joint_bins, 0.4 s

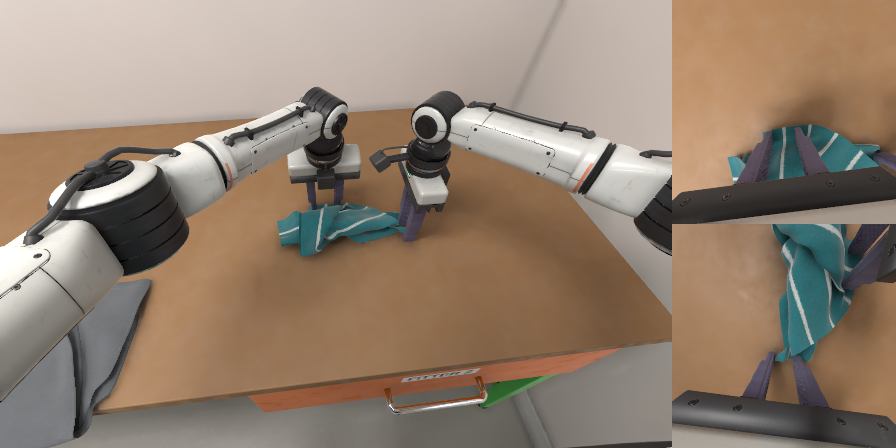R joints 72 30 -82 74 75 -85 -48, 546 -188 814, 0 0 -100, 100 3 0, 35. L joints 76 -10 -86 32 69 -74 46, 623 -20 817, 19 0 -98, 3 -100 1, 40. Torso joints 362. Base. Head -5 50. Camera 145 -6 1327, 64 -5 -77, -8 -100 0

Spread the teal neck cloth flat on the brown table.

127 133 128 133 128 128 128 70 128 125 129 120 129 129 124 80 128 128 128 128 128 128
